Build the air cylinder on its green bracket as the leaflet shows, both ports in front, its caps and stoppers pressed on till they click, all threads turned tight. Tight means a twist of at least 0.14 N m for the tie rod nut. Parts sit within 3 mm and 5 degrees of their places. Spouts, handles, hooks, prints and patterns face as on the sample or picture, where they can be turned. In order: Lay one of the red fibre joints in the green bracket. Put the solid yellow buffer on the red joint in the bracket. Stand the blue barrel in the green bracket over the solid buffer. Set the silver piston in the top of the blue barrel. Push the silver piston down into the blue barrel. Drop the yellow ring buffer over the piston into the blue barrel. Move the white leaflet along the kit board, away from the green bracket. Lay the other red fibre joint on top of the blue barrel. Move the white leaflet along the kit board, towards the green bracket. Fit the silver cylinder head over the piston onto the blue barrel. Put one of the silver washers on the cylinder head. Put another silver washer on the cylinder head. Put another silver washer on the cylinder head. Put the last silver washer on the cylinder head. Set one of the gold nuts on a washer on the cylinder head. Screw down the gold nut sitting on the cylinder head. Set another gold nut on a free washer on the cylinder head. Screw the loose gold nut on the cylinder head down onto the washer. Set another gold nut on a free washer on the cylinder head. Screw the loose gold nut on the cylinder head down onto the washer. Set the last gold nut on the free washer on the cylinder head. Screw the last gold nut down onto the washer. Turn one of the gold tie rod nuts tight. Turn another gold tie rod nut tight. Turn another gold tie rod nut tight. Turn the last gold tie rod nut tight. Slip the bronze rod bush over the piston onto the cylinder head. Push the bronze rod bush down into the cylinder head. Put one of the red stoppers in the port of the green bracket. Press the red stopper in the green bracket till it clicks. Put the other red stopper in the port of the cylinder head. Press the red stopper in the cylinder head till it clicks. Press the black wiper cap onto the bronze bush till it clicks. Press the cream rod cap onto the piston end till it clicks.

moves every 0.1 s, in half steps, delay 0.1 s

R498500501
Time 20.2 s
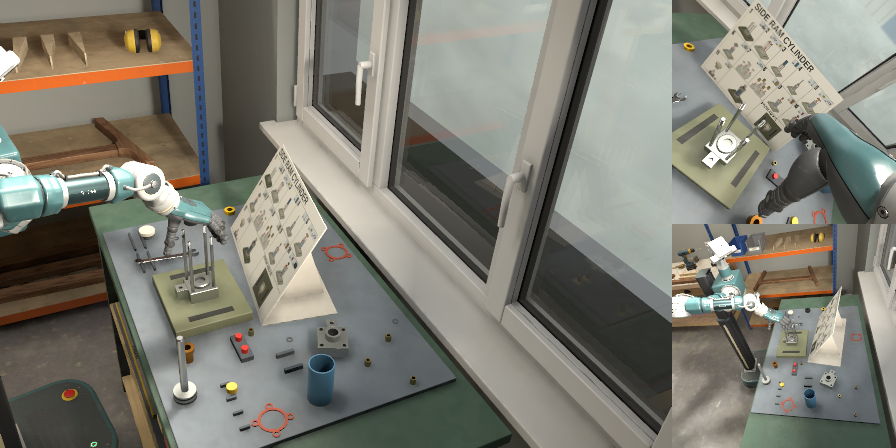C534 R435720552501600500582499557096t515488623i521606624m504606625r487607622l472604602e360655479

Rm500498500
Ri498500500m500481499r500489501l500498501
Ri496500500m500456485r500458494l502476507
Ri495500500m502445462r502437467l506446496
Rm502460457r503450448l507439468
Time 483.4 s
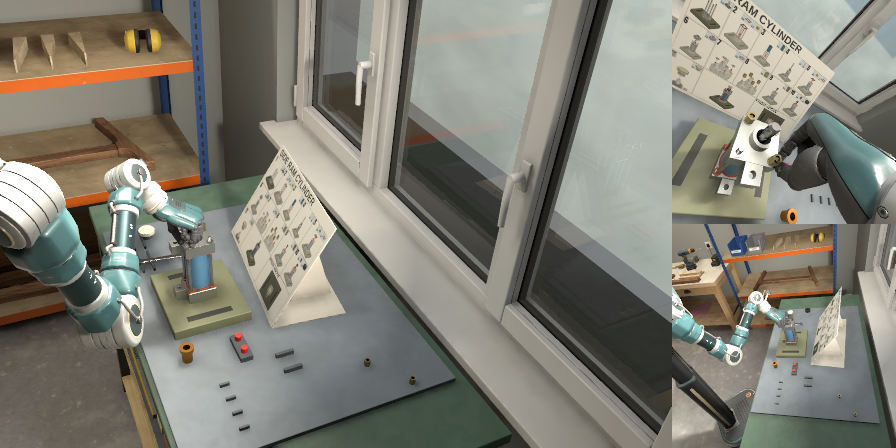C534 R431732563504600501598495517000t512539623i517551624m507545562r490543556l478542551e408716482

hold
R498502501500504500500
hold
hold
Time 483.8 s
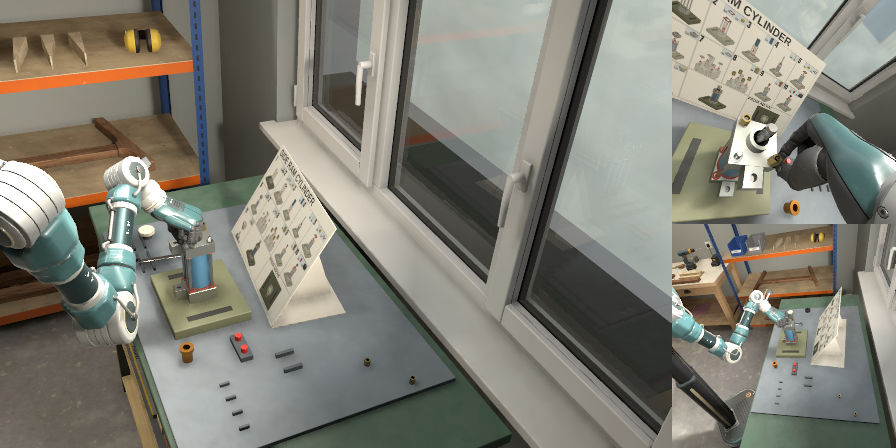C534 R431732563505600501599495509000t512539623i517551624m507545562r490543556l478542551e407716483

R497500499t504509497i501493497
Rt503504499i500499499m500499503r500499502l500499501
Rt503496500i499508501m500499504r500498506l501498505
Rt502491501i498513502m499499510r500499506l501497506
Rt502490501i498514502m499499506r500499504l501498506
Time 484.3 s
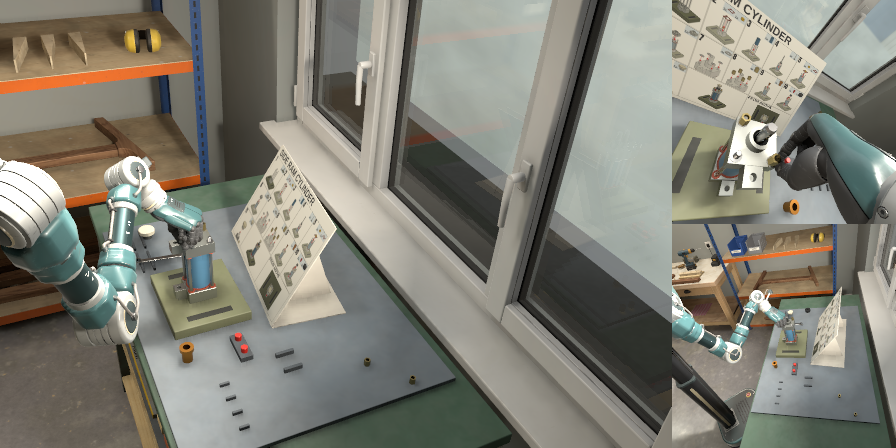C534 R431732563504600501599495509000t513538623i517554624m507544566r490541560l479540554e407716483

Rt502491502i499508501m500500503r500500502
R497498499t502494501m500500502r500500502
Rt501499500i500500501r500500502l500500501
Rt500502500i500499500m500500502r500500502
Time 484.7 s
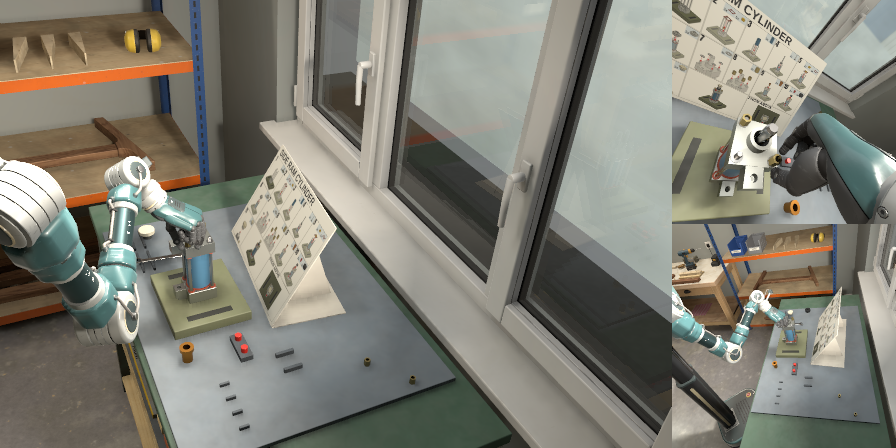C534 R431732563505600501599495510012t515527625i515564625m506544572r490541564l479539559e407716483

Ri500499500m500500502
Rr500499501
Rr500499501
hold
R497500499500494500500
R496500501499472498500
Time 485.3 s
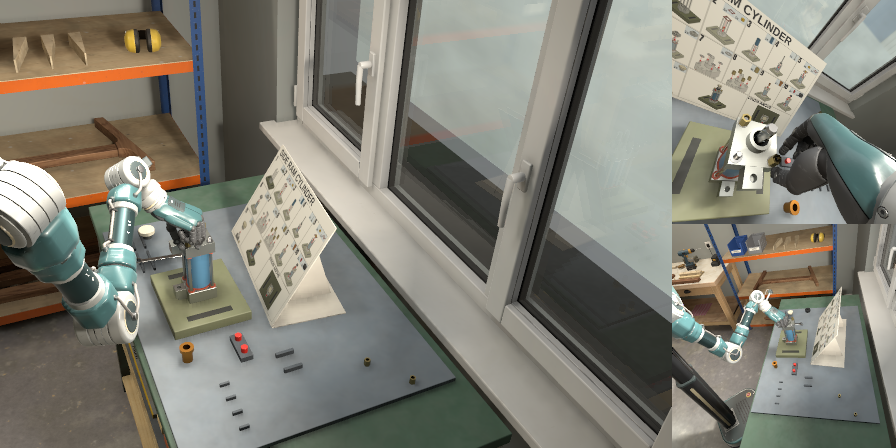C534 R431732563504600501599495511009t515529625i515564626m506544574r490540566l479539559e407716482

R494500502497450499500
R494498502497440499500
R494498502497438499500
R491498505499436498500
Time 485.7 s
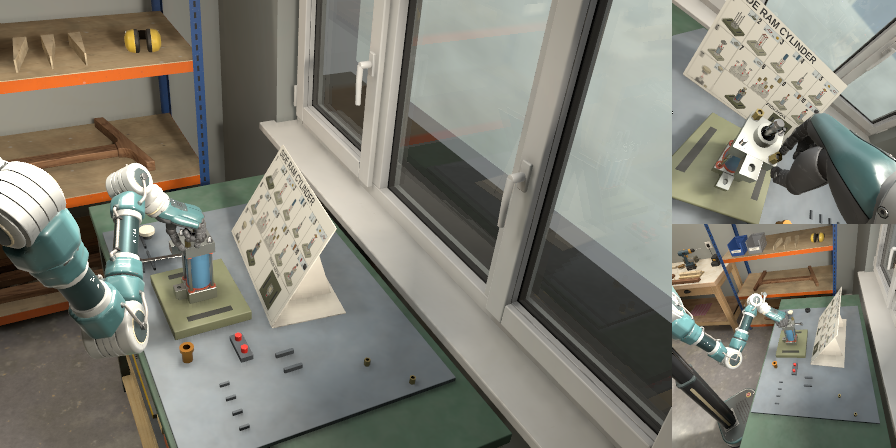C534 R431732563505600501588495548009t515530625i515564626m506544574r490540566l479539559e415717474

R496500501500512500500
hold
hold
R496498501502502499500
